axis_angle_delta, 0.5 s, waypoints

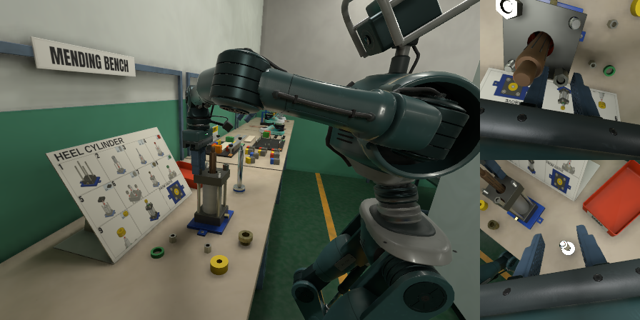R 459 -233 316, 45 45 -77, 71 -70 0, 46. L 523 62 192, 0 1 -100, 1 100 1, 32. Base. Camera 255 674 430, 22 -93 -30, -97 -24 5

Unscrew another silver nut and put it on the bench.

right position: 0.0 0.0 0.0
left position: 0.0 0.0 -0.4; rotation: 0.15 -0.37 0.92 0.2; gripper: 0.0
base: 0.0 0.0 0.0
